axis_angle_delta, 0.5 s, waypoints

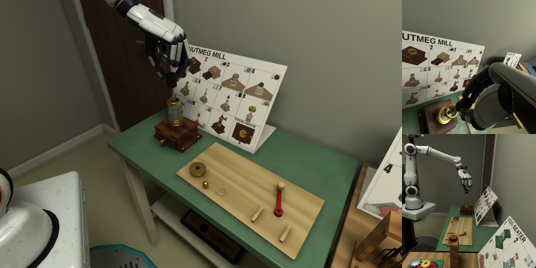R 514 254 256, 0 0 -100, 91 -41 0, 22, tips 22 45 176, 34 90 178, 8 87 177, -15 61 80, -31 59 72. Base. Camera 330 -362 513, 33 72 -61, 90 -43 -2

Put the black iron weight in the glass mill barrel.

position: 0.2 0.0 -2.8; gripper: 0.7; thumb: 0.2 2.3 -0.8; index: -0.2 -1.3 -0.4; middle: 0.0 -1.0 -0.4; ring: 0.0 0.0 0.0; little: 0.1 -0.1 0.0
base: 0.0 0.0 0.0
